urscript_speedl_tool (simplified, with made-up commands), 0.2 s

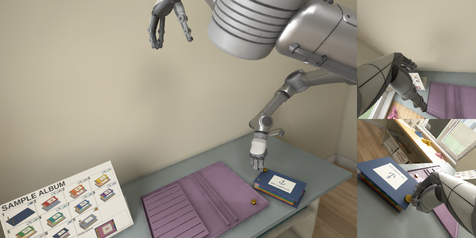R 298 629 703, -2 100 -4, -61 -4 -79, 0, tips 18 46 131, 24 57 133, 6 56 132, -11 47 60. L -13 -16 620, 0 100 0, 87 0 -49, 104, tips 9 10 133, 25 -112 135, 6 -113 135, -11 -113 131. Base. Camera 690, -7 38 92, 98 18 0

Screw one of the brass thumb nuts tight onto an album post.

right: speedl(in_tool([-0.002, 0.000, -0.001, 0.03, -0.03, 0.06]), a=5)
right: rq_move(255)
right: set_thumb([0.012, -0.030, 0.016])
right: set_index([0.008, 0.033, 0.014])
right: set_middle([0.000, 0.021, 0.010])
right: set_ring([0.000, 0.005, -0.010])
left: speedl(in_tool([0.000, 0.000, 0.000, 0.00, 0.00, 0.00]), a=5)
left: rq_move(0)
left: set_thumb([0.000, 0.000, 0.000])
left: set_index([0.000, 0.000, 0.000])
left: set_middle([0.000, 0.000, 0.000])
left: set_ring([0.000, 0.000, 0.000])
set_base([0.000, 0.000, 0.00])
